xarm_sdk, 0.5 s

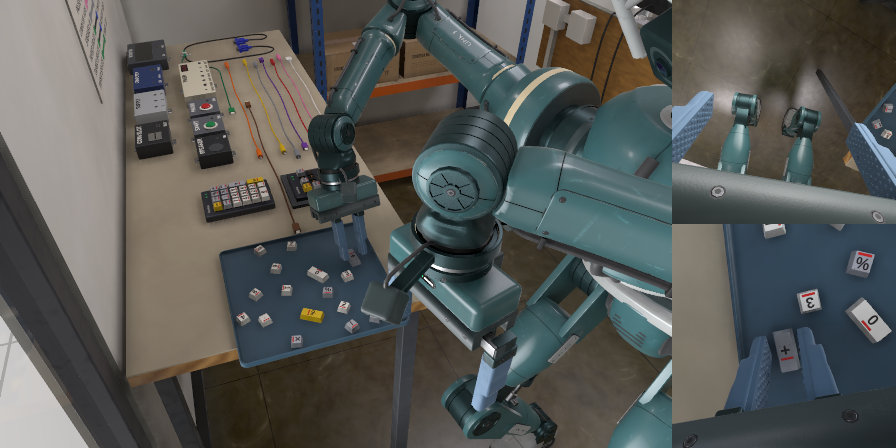R 347 -319 832, 4 34 -94, 99 -13 0, 23. L 479 41 1047, 0 0 -100, 0 -100 0, 110. Base. Camera 714 264 1465, -38 -67 -64, -85 53 -4
right.set_servo_cartesian([346.7, -319.1, 831.6, 180.0, -20.0, 82.6])
right.set_gripper_position(180)
left.set_servo_cartesian([479.1, 41.1, 1047.2, -180.0, 0.0, 0.1])
left.set_gripper_position(850)
base.move(0.0, 0.0, 0.0)

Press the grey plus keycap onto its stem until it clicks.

right.set_servo_cartesian([346.7, -318.8, 825.6, 180.0, -20.1, 83.0])
base.move(-0.1, 0.0, 0.0)
